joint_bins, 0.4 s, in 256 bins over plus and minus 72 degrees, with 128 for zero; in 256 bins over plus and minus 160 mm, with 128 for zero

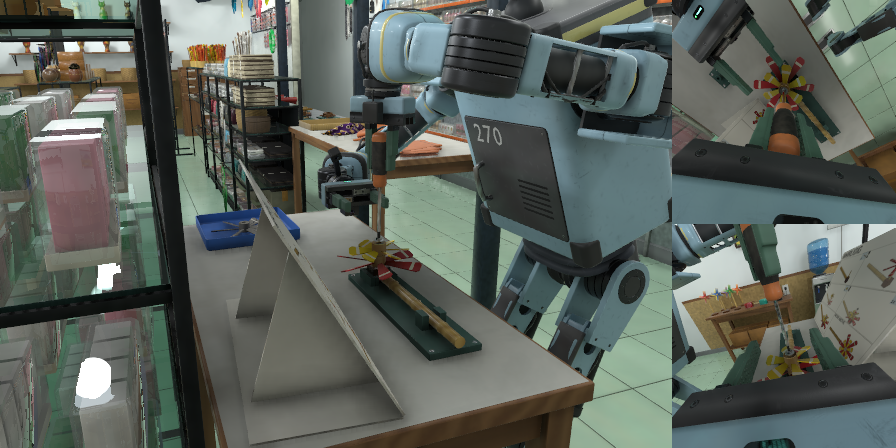R joints 44 49 -51 113 -40 39 -91, 379 -60 150, 2 100 0, 100 -2 1, 70. L joints 118 14 -86 110 99 -94 -48, 373 0 243, 2 1 -100, -58 81 -1, 29. Torso joints 461. Base. Camera 800 932 432, -32 -90 -29, -94 34 -2

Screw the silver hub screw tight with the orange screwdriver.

128 128 128 128 128 128 128 161 124 129 132 129 125 124 45 0 129 128 128 128
